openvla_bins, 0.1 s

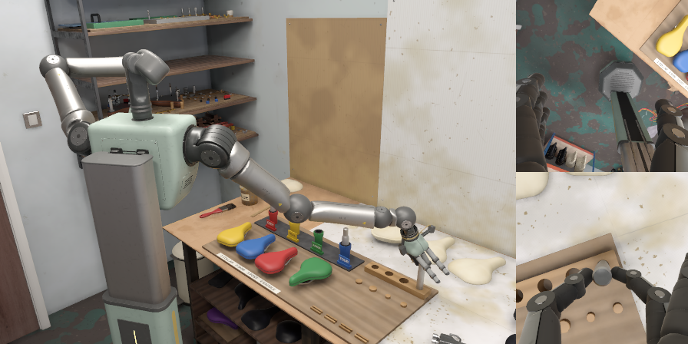R 588 334 1600, 42 77 48, 43 29 -85, 19, tips 0 -19 145, 23 98 133, 0 18 146, -23 100 131. L -489 -155 1897, 5 93 36, 95 6 -29, 126, tips 0 76 145, 23 -74 147, 0 -74 147, -23 -74 147. Base. Camera 1059, -5 -93 -36

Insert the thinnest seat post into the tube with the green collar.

128 128 128 128 128 128 6 128 131 126 128 127 129 128 123 126 128 127 128 128 128 128 128 128 128 255 128 128 128 128 128 128 128 128 128 128 128 128 128 128 128
